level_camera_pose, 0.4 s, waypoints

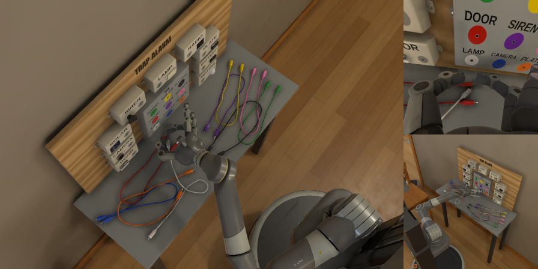R -94 1406 579, -69 39 61, 62 -10 78, 21, tips 0 -24 158, 30 125 157, 0 21 160, -30 124 157. Base. Camera 1490, 2 92 38, 100 -3 0
R477851395431539561562490578021t500500500i500500500m500500500r500500500 B500500500

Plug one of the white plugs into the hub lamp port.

R479851393431541560562490578019t500502500i500499501
